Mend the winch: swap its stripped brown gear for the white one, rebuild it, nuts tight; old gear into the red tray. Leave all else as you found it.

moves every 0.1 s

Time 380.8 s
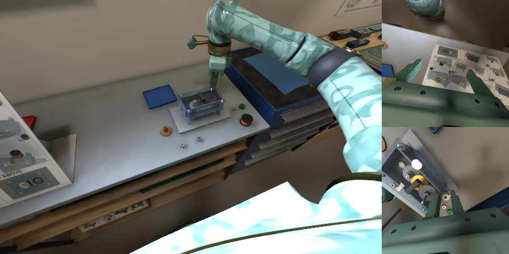C555 R514593359500600500509500600025e575552323 L387549270500600499406500465110e362515206 E479555

hold
R500499500500526500484
R500499500500550500500
R500499499500560500500
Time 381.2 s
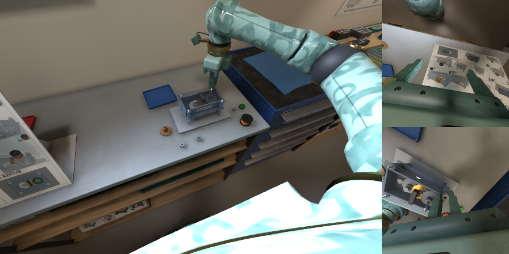C555 R513593359500600500543500590017e575549323 L387549270500600499406500465110e362515206 E479555

R500499499500560500500
R500499499500561501500
R500499499500561501500
R500499499500560500500
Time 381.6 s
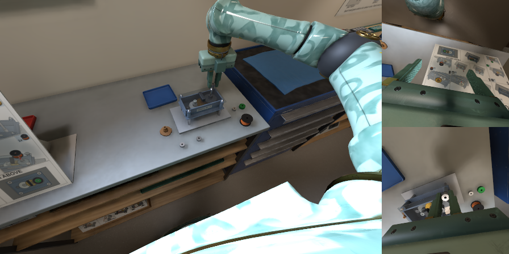C555 R514593360500600501599500512017e576544323 L387549270500600499406500465110e362515206 E479555

R500499499500560500500
R500499499500560501500
R500499499500560501500
R500499499500560501500
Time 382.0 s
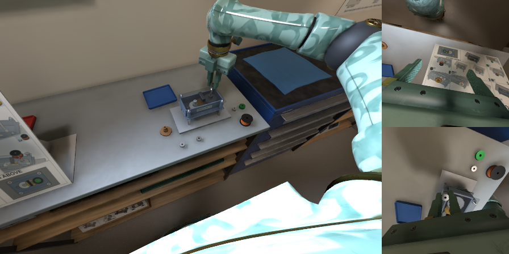C555 R514593359500600501579500439017e576539323 L387549270500600499406500465110e362515206 E479555

R500499499500560501500e500485500
R500499499500560501500
R500499499500560501500
R500499499500560500500
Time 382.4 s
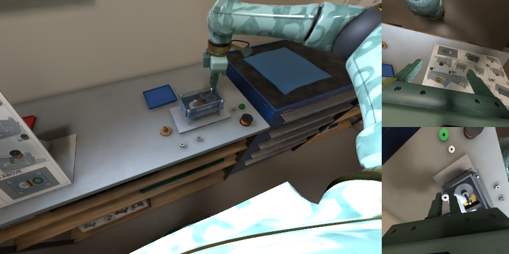C555 R514593359500600500502500400017e576534323 L387549270500600499406500465110e362515206 E479555

R500499500500560500500
R500499500500560501500
R500499500500560501500
R500499500500560501500
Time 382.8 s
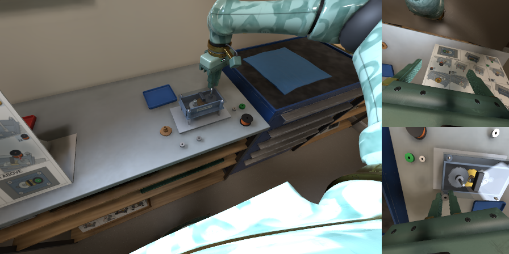C555 R514593359500600500417500444017e576529323 L387549270500600499406500465110e362515206 E479555

R500499500500560501500e496484499
R500499500500560501500
R500499500500560501500
R500499500500561501500
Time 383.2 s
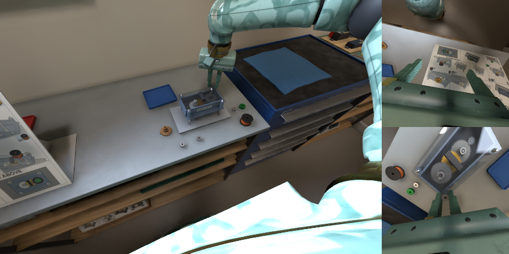C555 R514593359500600500405500530017e574523322 L387549270500600499406500465110e362515206 E479555

R500499500500561501500
R500499500500560501500
R500499500500556501500
R500499500500535500500
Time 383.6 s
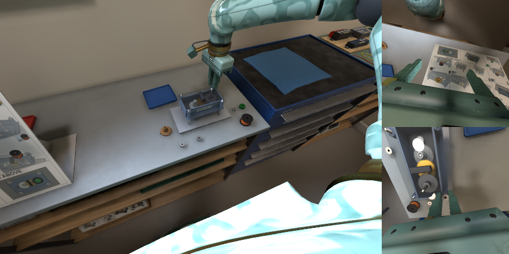C555 R513593359500600500458500591017e572517322 L387549270500600499406500465110e362515206 E479555

R501499500500513500500
hold
hold
R500499500500474500510
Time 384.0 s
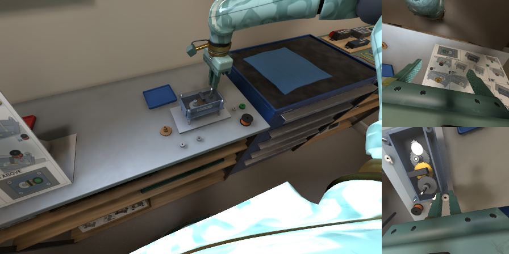C555 R513593359500600500459500591017e571516322 L387549270500600499406500465110e362515206 E479555

R500499500500449500508e505510501
R500499500500440500500
R500500499500440500500
R501500499500440500500
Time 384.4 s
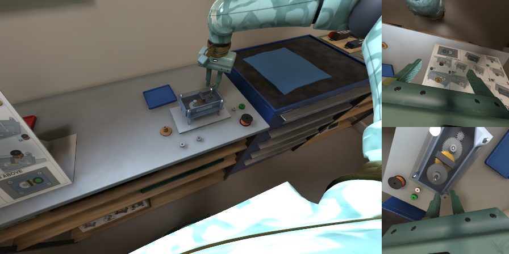C555 R513594359500600500404500526025e573522322 L387549271500600499406500465110e362516206 E479555

R501500500501440500500
R500500499501440500500
R500500499500440499500
R500499499500440499500
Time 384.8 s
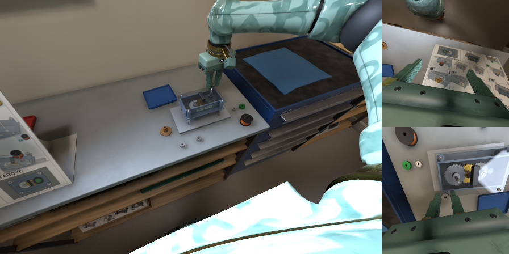C555 R513593359500600500419500441025e575528323 L387549271500600499406500465110e362516206 E479555

R500499500500440500500e501509501
R501500500500440500500
R500500500501440500500
R500500499501440500500
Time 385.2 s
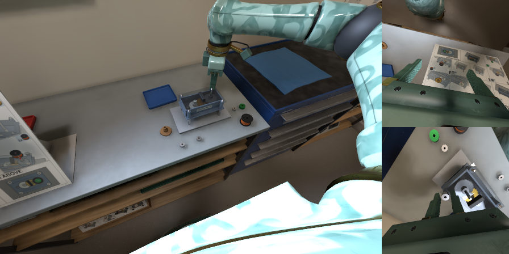C555 R513593359499600500495500400025e576533323 L387549270500600499406500465110e362515206 E479555

R500499499500440499500
R501499499500440499500
R500500500500440500500
R500500500501440500500
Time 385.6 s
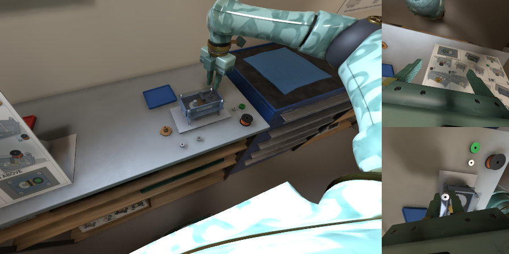C555 R514593359500600500566500425025e576538323 L387549270500600499406500465110e362515206 E479555

R500500500501440500500
R501500499500440500500
R500500499500440500500
R500499500501440500500e499508500
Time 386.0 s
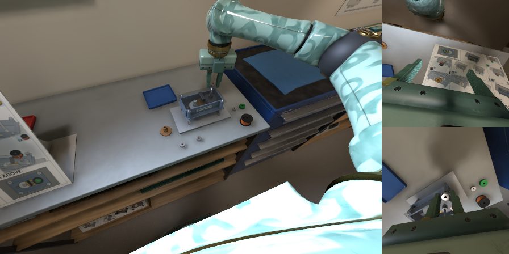C555 R513593359500600500599500516025e576544323 L387549270500600499406500465110e362515206 E479555

R500499500501440500500
R500499499500440500500
R500500499500440499500
R500500500501440500500
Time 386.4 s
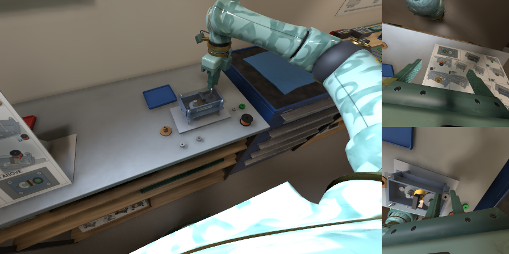C555 R514593359500600501550500587025e575548323 L387549270500600499406500465110e362515206 E479555

R500500500500444500500
R501500499500465500500
R500499499500487500500
hold
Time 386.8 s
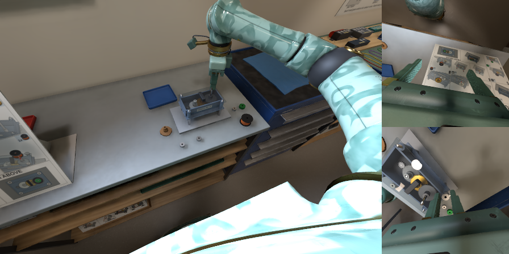C555 R514593359500600500509500600025e575552323 L387549270500600499406500465110e362515206 E479555

hold
R501500500500525500484
R501500500500550500500
R500499499500560500500
